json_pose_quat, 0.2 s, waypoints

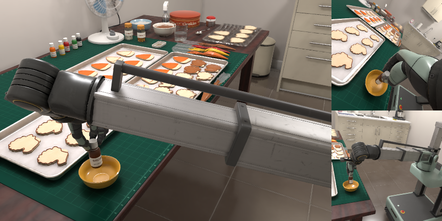R 812 179 123, -1 -4 -100, 3 -100 4, 11, tips 16 35 123, 24 60 125, 7 62 125, -10 43 55. Camera 407 583 535, 40 -76 -51, -88 -47 0
{"arm": {"position": [0.812, 0.179, 0.123], "rotation": [0.019, 1.000, 0.016, -0.007], "gripper": 0.011, "thumb": [0.016, 0.035, 0.123], "index": [0.024, 0.060, 0.125], "middle": [0.007, 0.062, 0.125], "ring": [-0.010, 0.043, 0.055]}}

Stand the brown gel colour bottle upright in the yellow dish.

{"arm": {"position": [0.811, 0.177, 0.112], "rotation": [0.023, 1.000, 0.020, 0.005], "gripper": 0.000, "thumb": [0.015, 0.048, 0.119], "index": [0.022, 0.053, 0.124], "middle": [0.006, 0.055, 0.121]}}
